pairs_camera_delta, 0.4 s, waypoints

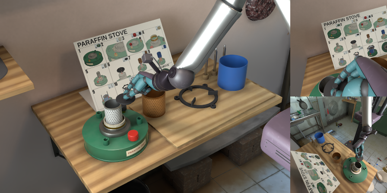R -61 -7 1184, -72 60 35, -6 -55 83, 2, tips 15 35 124, 16 59 125, 7 45 63, -10 43 56, -22 42 50. Base. Camera 868, -4 -83 -56

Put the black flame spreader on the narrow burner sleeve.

position x=-48 y=+1 z=+27 rotation rx=-0.2 ry=-2.3 rz=-1.8 grip=-2 thumb thumb_x=+1 thumb_y=+10 thumb_z=-3 index index_x=+2 index_y=-10 index_z=-3 middle middle_x=+0 middle_y=-1 middle_z=+0 ring ring_x=+0 ring_y=+0 ring_z=+0 little little_x=+0 little_y=+0 little_z=+0 | base forward=+0 left=+0 turn_left=+0.0
